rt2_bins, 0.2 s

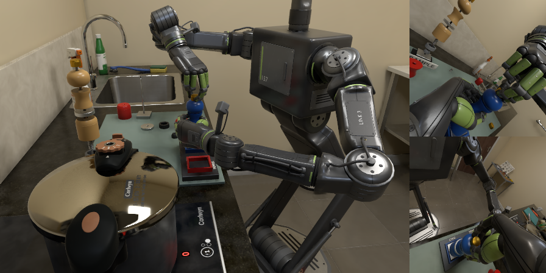R 388 7 197, 0 -3 -100, -33 94 -3, 16, tips 15 31 124, 24 61 125, 6 62 126, -10 40 60, -21 40 55. L 397 16 129, -51 -85 -8, -86 52 -1, 25, tips 15 -26 124, 21 -66 125, 3 -66 125, -13 -69 122, -28 -83 110. Base. Camera 747 791 487, -40 -80 -44, -89 45 0

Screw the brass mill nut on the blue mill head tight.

0 128 128 128 129 126 51 252 128 131 127 128 128 128 128 126 127 128 129 127 128 129 126 128 128 128 128 128 128 228 128 128 128 128 128 128 128 128 128 128 128 128 128 128 128 128 128 128
